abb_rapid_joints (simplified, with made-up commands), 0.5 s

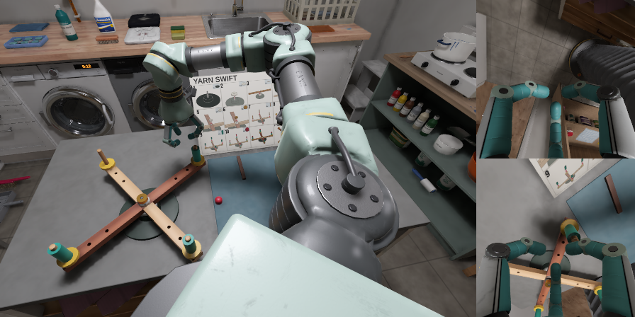R joints 98 67 -106 94 -117 97 22, 478 -439 157, -1 -1 -100, -91 42 0, 34, tips 0 -25 132, 22 12 133, -21 13 132. L joints 119 65 -105 122 -111 114 -69, 390 324 290, -1 -1 -100, 3 -100 1, 22, tips 0 19 133, 17 -10 133, -16 -9 133. Torso joints 450. Base. Head -61 47. Camera 73 -62 635, 33 -60 -73, -87 -49 1
T_ROB_R: MoveAbsJ [97.8,66.9,-106.2,94.4,-117.1,96.7,22.4], v10, fine, tool0;
T_ROB_R: g_MoveTo 33.6;
T_ROB_R: Set_thumb [0.0,-24.9,132.3];
T_ROB_R: Set_index [21.5,12.4,132.5];
T_ROB_R: Set_middle [-21.2,12.5,132.2];
T_ROB_L: MoveAbsJ [119.4,64.6,-105.2,122.4,-110.9,114.1,-69.5], v10, fine, tool0;
T_ROB_L: g_MoveTo 22.3;
T_ROB_L: Set_thumb [0.0,18.9,132.8];
T_ROB_L: Set_index [17.0,-9.6,132.8];
T_ROB_L: Set_middle [-16.4,-9.5,132.9];
Set_torso [450.0];
Set_base [0.0,0.0,0.0];
Set_head [-60.5,47.0];

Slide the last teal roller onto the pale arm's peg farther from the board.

T_ROB_R: MoveAbsJ [97.7,65.8,-106.3,93.8,-117.1,97.0,22.8], v30, fine, tool0;
T_ROB_R: g_MoveTo 33.3;
T_ROB_R: Set_thumb [0.0,-24.7,132.0];
T_ROB_R: Set_index [21.5,12.2,132.5];
T_ROB_R: Set_middle [-21.3,12.7,132.2];
T_ROB_L: MoveAbsJ [119.0,64.9,-105.8,121.0,-111.2,113.7,-71.0], v80, fine, tool0;
T_ROB_L: g_MoveTo 22.4;
T_ROB_L: Set_thumb [0.0,19.4,133.1];
T_ROB_L: Set_index [16.9,-9.5,132.7];
T_ROB_L: Set_middle [-16.3,-10.1,133.2];
Set_base [35.1,30.3,-3.3];
